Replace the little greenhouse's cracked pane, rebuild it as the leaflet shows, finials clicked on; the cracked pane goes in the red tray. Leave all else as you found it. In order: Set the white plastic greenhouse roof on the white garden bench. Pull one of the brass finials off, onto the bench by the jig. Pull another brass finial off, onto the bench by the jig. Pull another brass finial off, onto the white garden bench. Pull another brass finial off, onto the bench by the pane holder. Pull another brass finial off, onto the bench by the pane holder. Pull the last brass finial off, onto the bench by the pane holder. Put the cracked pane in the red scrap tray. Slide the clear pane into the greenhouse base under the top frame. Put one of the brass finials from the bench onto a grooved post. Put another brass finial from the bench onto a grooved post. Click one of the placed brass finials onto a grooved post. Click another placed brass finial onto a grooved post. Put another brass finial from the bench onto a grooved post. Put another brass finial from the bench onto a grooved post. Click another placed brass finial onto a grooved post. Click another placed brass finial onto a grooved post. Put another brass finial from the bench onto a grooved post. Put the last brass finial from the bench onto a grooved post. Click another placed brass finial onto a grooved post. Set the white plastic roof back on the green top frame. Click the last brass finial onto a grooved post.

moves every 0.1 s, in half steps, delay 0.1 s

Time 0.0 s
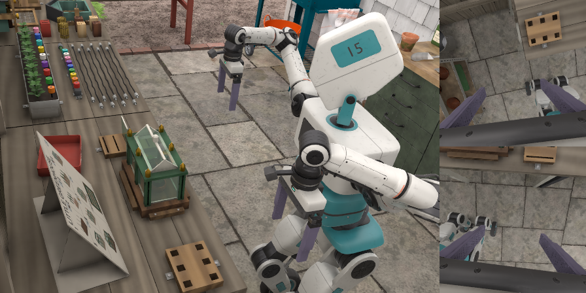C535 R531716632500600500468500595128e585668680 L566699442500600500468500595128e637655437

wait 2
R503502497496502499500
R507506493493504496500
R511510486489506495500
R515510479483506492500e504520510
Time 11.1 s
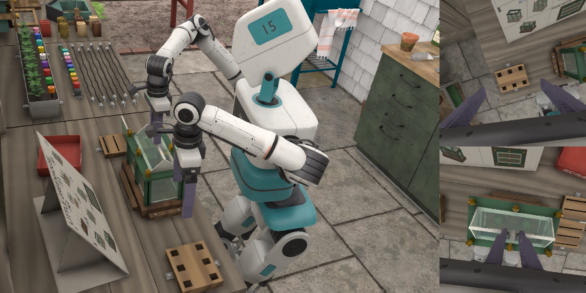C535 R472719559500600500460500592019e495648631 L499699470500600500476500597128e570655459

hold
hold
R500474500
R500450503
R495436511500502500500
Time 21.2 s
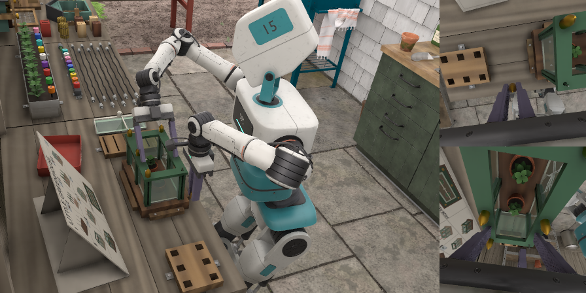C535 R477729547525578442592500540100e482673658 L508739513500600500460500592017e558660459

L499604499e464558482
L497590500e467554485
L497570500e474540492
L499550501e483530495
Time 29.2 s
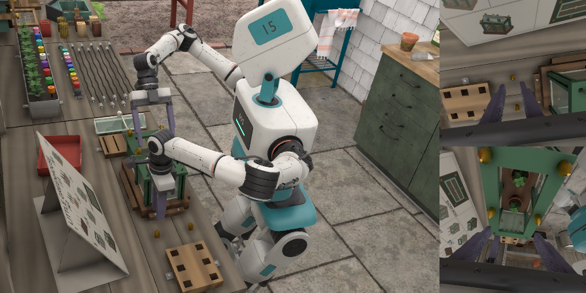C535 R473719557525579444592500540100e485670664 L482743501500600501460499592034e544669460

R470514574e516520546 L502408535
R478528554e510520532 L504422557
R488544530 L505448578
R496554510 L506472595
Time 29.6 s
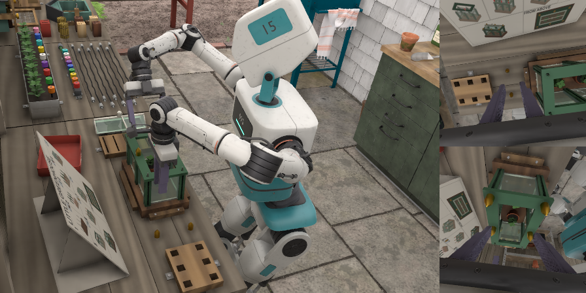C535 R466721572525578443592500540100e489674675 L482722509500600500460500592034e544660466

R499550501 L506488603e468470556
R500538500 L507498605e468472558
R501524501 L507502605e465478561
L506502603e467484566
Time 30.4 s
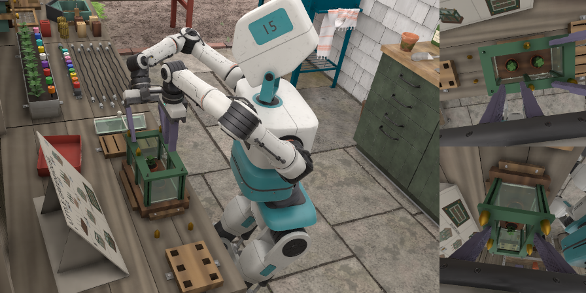C535 R466729574525578442592500540100e488678677 L485718554500600500460501592034e529650494

L499534544
L497552520
L499550504500500500500
L499538501500500500466
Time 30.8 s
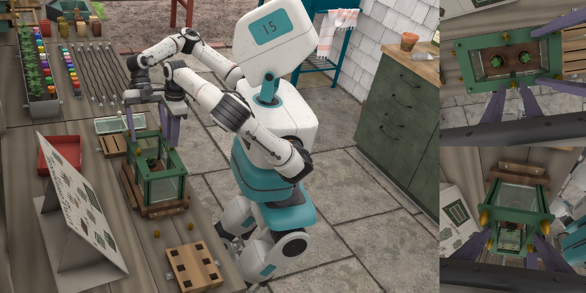C535 R466729574525578442592500540100e488679677 L485725565500600500460500592034e524652501

L497522500
L497510497
hold
L497502500
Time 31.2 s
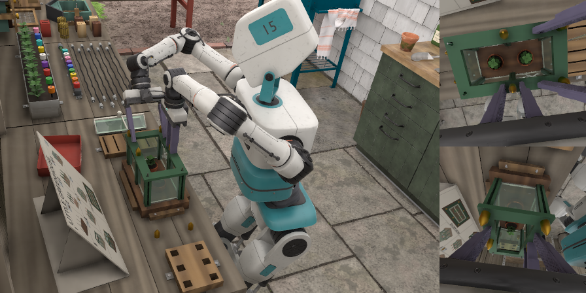C535 R466729574525578442592500540100e488679677 L485731565500600500460500592021e523653501

hold
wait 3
L499484499e509488503
L499466499
L500450489
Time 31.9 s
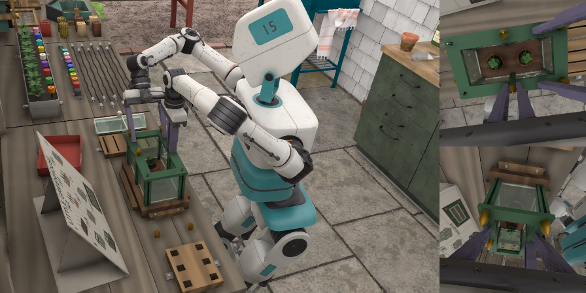C535 R466729574525578442592500540100e488679677 L485730565500600500460500592017e523653501

L502450475
L505468446
R500520500 L510490418e534498433
R500500500 L513506401e541506420
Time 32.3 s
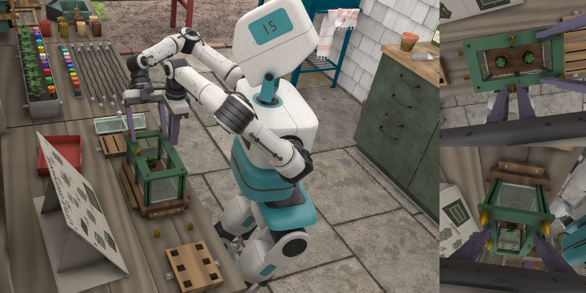C535 R466729574525578442592500540100e488679677 L486720559500600500460500592017e528650496

R500474500 L516510395e543514416
R500442494 L515510392e547518417
R500430492501498501460 L517510391e550522420
R498454493506496506460 L518516392e551528424
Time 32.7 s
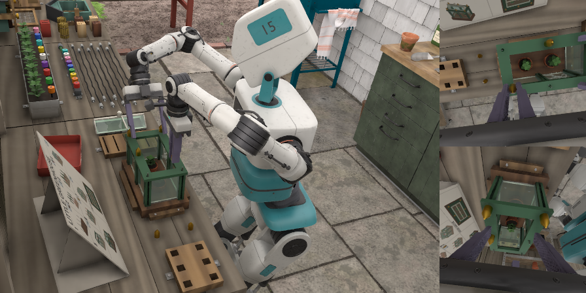C535 R466723574525579443592500540100e488676675 L490722536500600501460499592017e538653478

R499484496511492508460 L516524395e550534431
R497498497513488510500 L513546409e543540441
R497500497513488510460 L512572428e530544451
R497500497513488510469 L508592455e512544464
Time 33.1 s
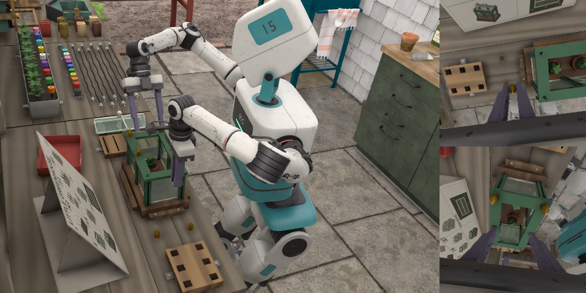C535 R465717572524584451589502546065e488670670 L494728513500600501460499592017e549661462

R496502496514488511500 L501604479e495540479
R494502494516486513500 L498608493e484536487
R496502493520484514500 L500606500e480534492
R494504492523482517500 L501594501e479532496
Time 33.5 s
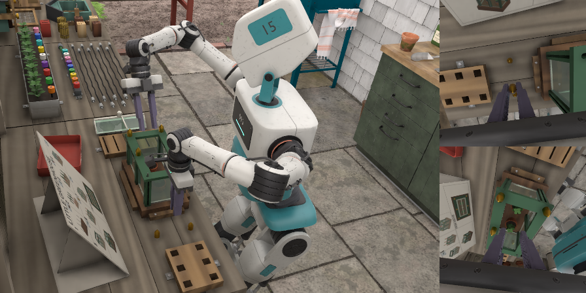C535 R464717572521590462584504555034e487666662 L495750507501600500460501592017e549670457

R493504490523480517500 L500578500e482528496
R491502489523478517500 L499554501e486522497
R491502489524478518500 L499534501501500501517e492512500
R493502490523480519500 L500518500
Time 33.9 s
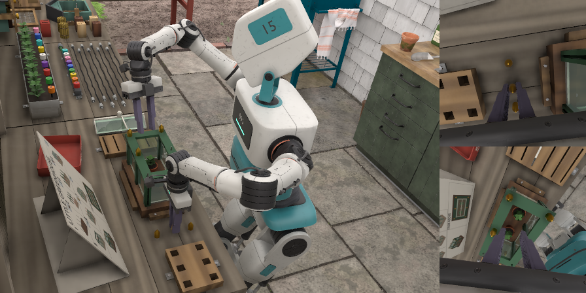C535 R463718569513597481574503567034e486660650 L495768507501600500460500592017e544676456

R493502490520482517500 L500508500
R494502492516486513500
R496502493511490508500
R497500497
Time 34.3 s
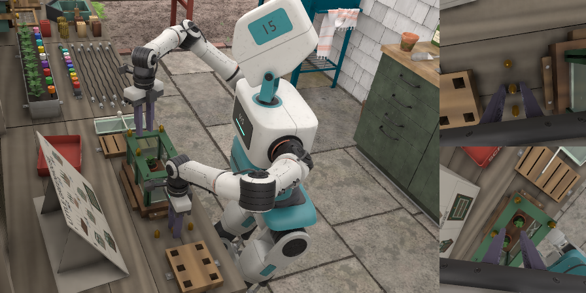C535 R462718567502600498563501577034e488657639 L495770507500600500460500592034e544677456

hold
hold
hold
hold
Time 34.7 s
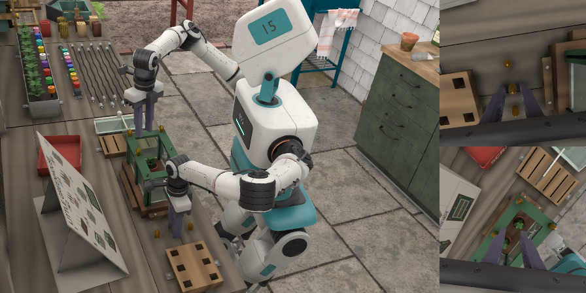C535 R461718567500600500562500578034e488656637 L495770507500600500460500592034e544677456

hold
hold
L503500500
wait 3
R500500497500492500500 L500476500
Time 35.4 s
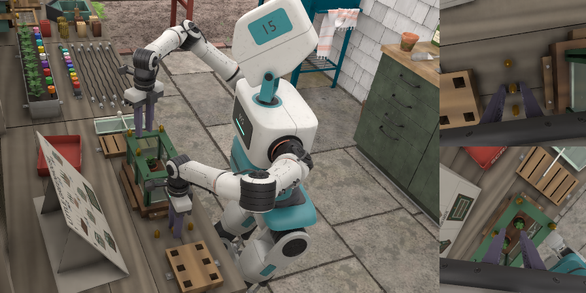C535 R461718567500600500562500578034e488656637 L495770507500600500460500592034e544677456

R498500493500484500500 L500452500500498500500
R498500490501476501500 L500440503504490499500
R498500487501470501500 L500438503507482496500
R497500486500468500500 L500438503511474494500
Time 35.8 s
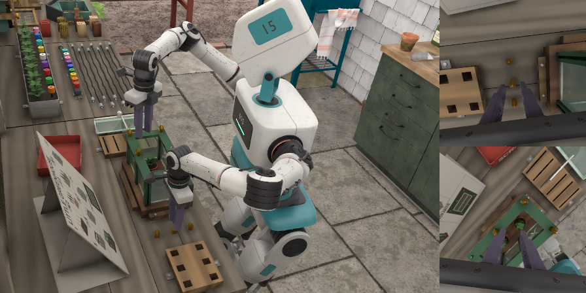C535 R461718565500600500550500587034e487657635 L495760507500600502455498589034e547674456

R497500486500466500500 L501442504514470494500e524486495
R497500486500466500500 L501446504514470494500
R497500486500466500500 L501446504514470494500
R497500486500466500500 L500446506514470494500
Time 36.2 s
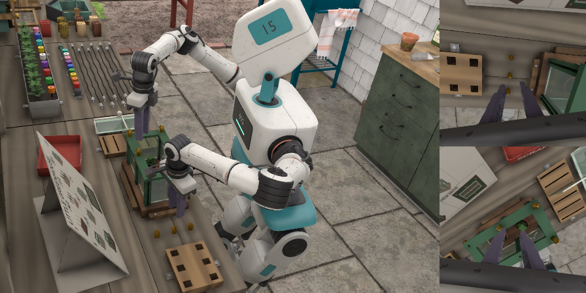C535 R460718562500600500526500597034e486659632 L495747508503599513436492577034e552672454

R497500486500466500500 L500446506514470494500
R497500486500468500500e500502486 L499448507514470494500
R498500484500468500500e501502484 L496452510513470493500
R498502487500470500500e500504489 L495456514513470493500
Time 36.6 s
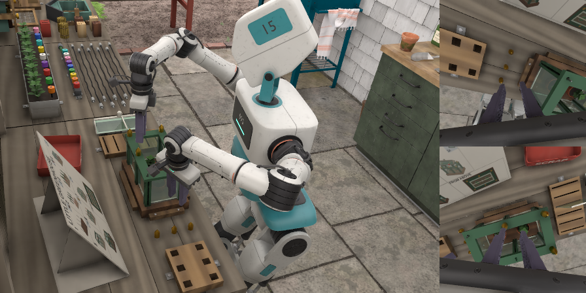C535 R460718559500600501501499600034e485661629 L495735510503597524420487559034e557671453

R497502489500474500500 L493460518514470494500
R497502492500478500500 L490462521513468496500
R498502493500480500500 L490466524513470496540
R500502494499480501500 L489472528514470494540e506490503
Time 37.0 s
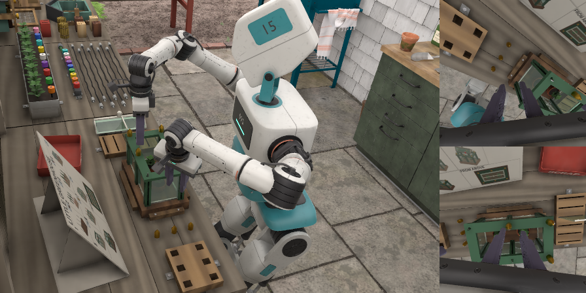C535 R459719556500600501481499598034e485662626 L493726514500594534408486536034e558669453

R500502494499480501500 L486476531514470494540e504490504
R499502496500482500500 L485478533514470494540e501492504
R499504496500482500500 L484482537515470496538e500494503
R499504496500484500500 L481486540515470496500
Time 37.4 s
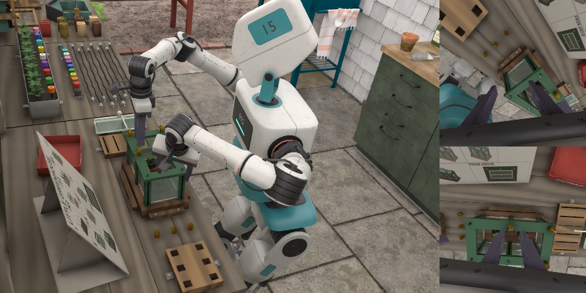C535 R459719555500600500467500594034e485663625 L490721521494590544402488512074e559667454

R499508496500488500500 L479490544514470494500
R498528493 L479494547514470494500
R498550493 L477496550514470494500
R500550494 L475498551513470496500
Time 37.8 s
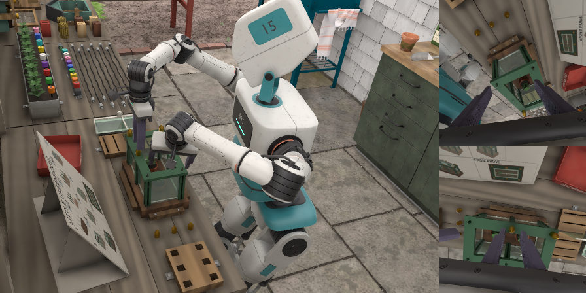C535 R459724554500600500460500591034e484665625 L485719531487585551401492488100e557666455

R499536499500500500466 L475502551514470497500e493484513
R500520500 L479504544514472497500
R500510500 L484506534511476497500
L488514524508484497500
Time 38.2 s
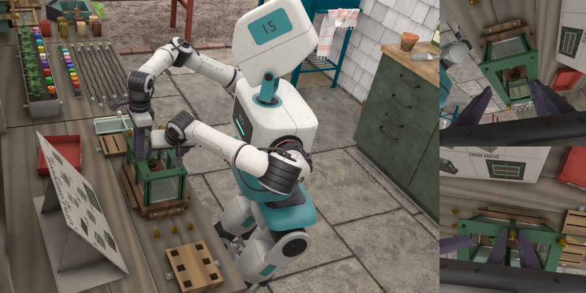C535 R459731554500600500460500591017e482668625 L480719541478580555406498466100e555663458

L490522519504490499500
L495540511
L497552506
L500550500
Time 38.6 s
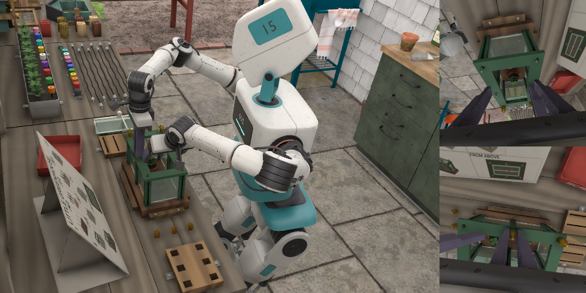C535 R459731554500600500460500591017e482668625 L479726545475579556408500460100e553663459

L499538499
L500524497500500500500
hold
hold
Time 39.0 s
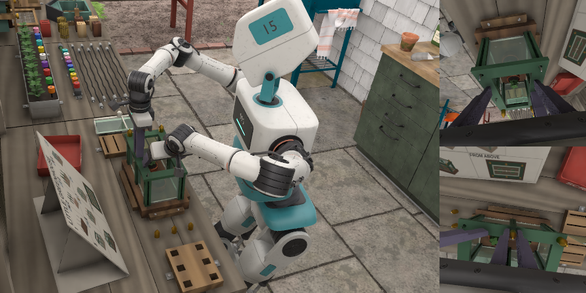C535 R459731554500600500460500592017e482668625 L478730545474578558409500459100e552665458

R500486500
R499468501
R500444508
R499440521
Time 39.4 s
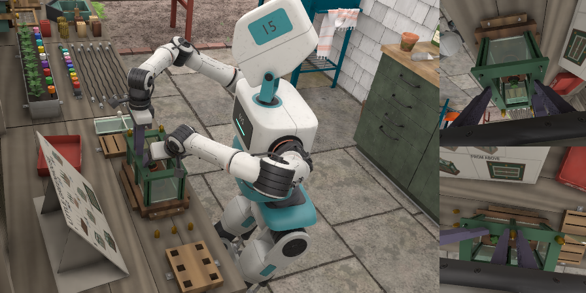C535 R459726554500600500460500592017e482668625 L478730545474577558409500459100e552666458

R494468550
R493490576e501488574 L501526499
R493502593e501496591
R493508602e504504596
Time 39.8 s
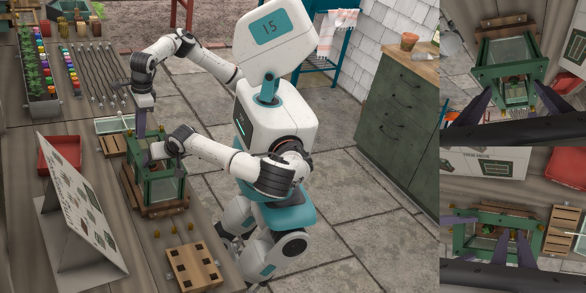C535 R458720567499600500460500591017e483664634 L478730545474577558409500459100e552666458

R492512606e508510597
R492512606e514514595
R493512605e520518589
R493516605e524520585
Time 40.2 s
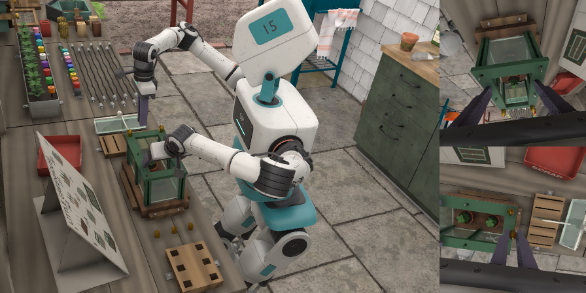C535 R457722590499600499460500592017e485666657 L478730545474577558409500460100e552666458

R491532598
R493552585
R495578562
R495596537
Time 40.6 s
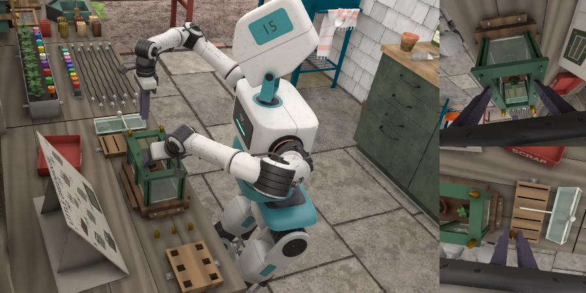C535 R455731611499600500460500592017e490672675 L478730545474577558409500460100e552666458

R496604516e499536518
R499604504e494532509
R499590499e492530503
R499574499
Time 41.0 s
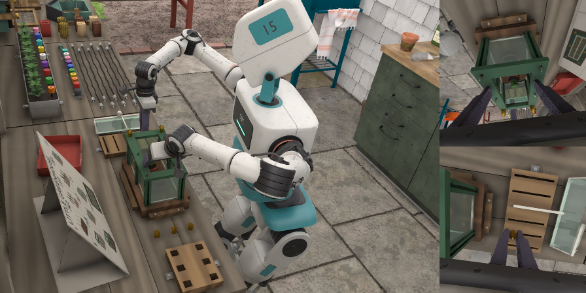C535 R455754614500600500460500591017e490681680 L478730545474577558409500460100e552666458

R499552499
R499534499500500500517
R497518500
R497508500
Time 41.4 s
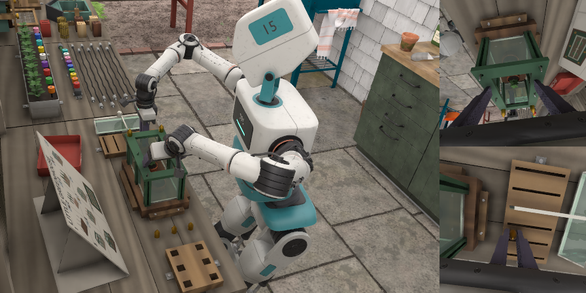C535 R455764614500600500460500592017e488686680 L478730545474577558409500460100e552666458

hold
hold
hold
R499502499
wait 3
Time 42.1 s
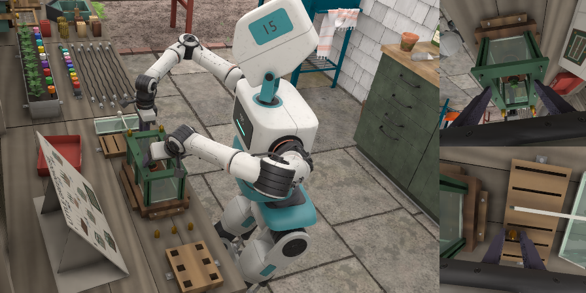C535 R455764614500600500460500592034e488686680 L478730545474577558409500459100e552666458

hold
hold
R496502499
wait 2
R497502500
hold
R497498500 L501522499
R499478499 L501502499e499484510
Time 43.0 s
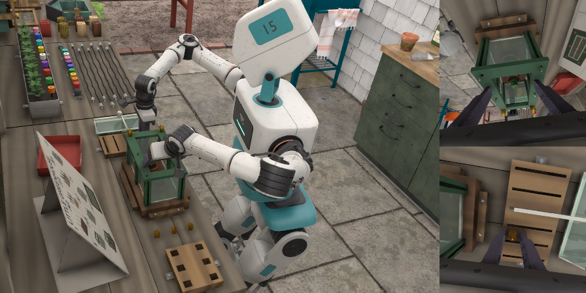C535 R455764614500600500460500591034e488686680 L478730545474577558409500460100e552666458

R499452499 L500478500
R500426500 L496450507
R500406500 L493438518
R500398500e510458493 L484460543
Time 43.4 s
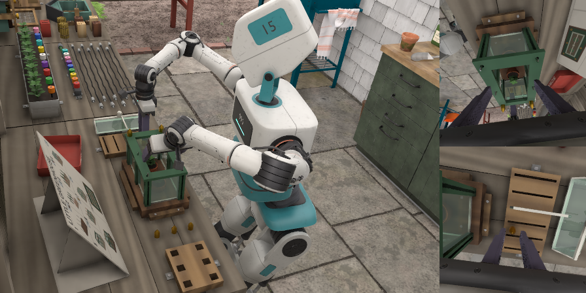C535 R455752614499600500460500591034e489683681 L478723546475579556409500460100e552663460

R499398499e508454486 L470484565
R496402485 L464496583
R492406468 L463500587e442474569
R488424444 L470514574
